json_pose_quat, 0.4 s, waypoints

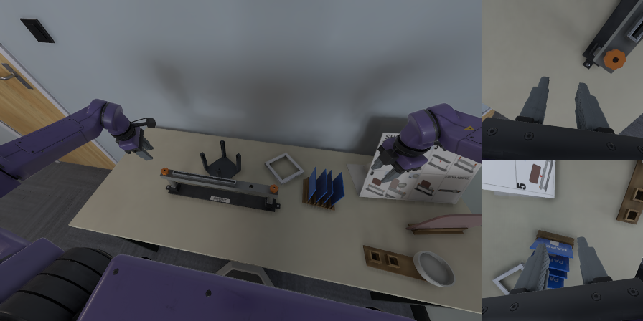R 501 -394 254, 4 -14 -99, -95 -33 0, 41. L 477 455 208, 17 -5 -98, -91 -39 -14, 38. Base. Camera 124 13 707, 60 11 -79, 18 -98 0
{"right": {"position": [0.501, -0.394, 0.254], "rotation": [0.044, 0.812, -0.578, 0.058], "gripper": 0.041}, "left": {"position": [0.477, 0.455, 0.208], "rotation": [0.025, -0.828, 0.554, -0.086], "gripper": 0.038}, "base": [0.000, 0.000, 0.000]}

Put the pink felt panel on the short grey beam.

{"right": {"position": [0.492, -0.562, 0.286], "rotation": [0.075, 0.796, -0.592, 0.097]}, "left": {"position": [0.497, 0.491, 0.218], "rotation": [0.036, -0.938, 0.324, -0.118]}}
